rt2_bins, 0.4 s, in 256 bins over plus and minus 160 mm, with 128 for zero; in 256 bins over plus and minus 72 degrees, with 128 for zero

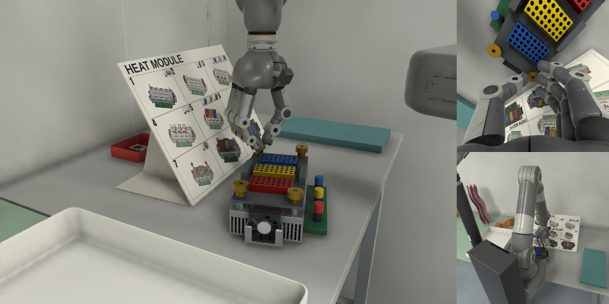R 450 133 110, 0 0 -100, 36 93 0, 13, tips 0 -19 176, 30 17 178, 0 17 177, -30 17 178. Base. Camera -67 699 361, 69 -64 -35, -68 -73 0

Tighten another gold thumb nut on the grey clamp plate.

0 128 128 125 128 128 128 231 128 127 128 128 128 128 128 129 129 128 128 128 128 128 128
